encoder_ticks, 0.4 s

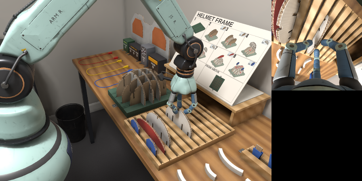R joints 8 36 100 2 38 -10, 497 -74 79, 0 1 -100, 100 1 0, 27, tips 0 -22 146, 19 11 147, -18 10 147. Torso joints 291. Base. Camera 34 -594 587, 39 75 -53, 88 -47 -1
2143,2457,3184,2072,2475,1929,27,0,-22,146,19,11,147,-18,10,147,291,0,0,2048

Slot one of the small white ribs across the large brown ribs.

2140,2465,3182,2063,2469,1939,13,0,-14,147,13,7,147,-10,6,147,291,0,0,2048
